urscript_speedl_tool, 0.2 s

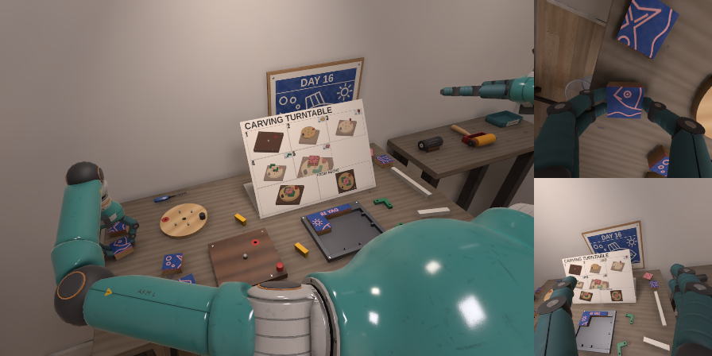R 439 254 644, -47 31 83, 88 17 44, 126, tips 0 -75 146, 12 74 147, -12 74 147. L -434 622 551, -1 100 1, 79 0 61, 43, tips 0 32 145, 12 -27 146, -12 -27 146. Base. Camera 1471, -2 59 80, 100 4 0

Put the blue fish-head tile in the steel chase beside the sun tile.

speedl(in_tool([0.000, 0.000, 0.000, 0.00, 0.00, 0.00]), a=5) # right
rq_move(0) # right
set_thumb([0.000, 0.000, 0.000]) # right
set_index([0.000, 0.000, 0.000]) # right
set_middle([0.000, 0.000, 0.000]) # right
speedl(in_tool([-0.016, 0.022, -0.063, 0.00, 0.14, 0.02]), a=5) # left
rq_move(198) # left
set_thumb([0.000, 0.029, 0.008]) # left
set_index([0.000, -0.019, 0.004]) # left
set_middle([0.000, -0.021, 0.004]) # left
set_base([0.000, 0.000, 0.00])
